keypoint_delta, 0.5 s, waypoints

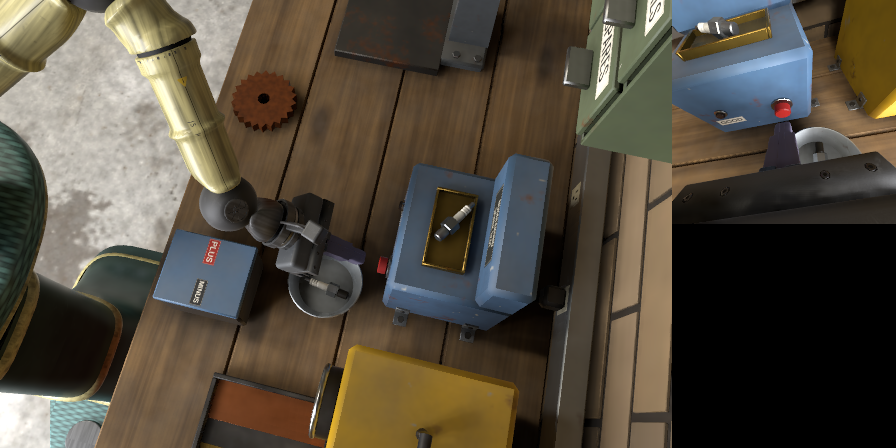R 17 852 238, 76 62 -16, -21 1 -98, 0. Camera 938, -1 95 32, 100 2 0

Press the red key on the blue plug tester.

R509514498500501498499501498
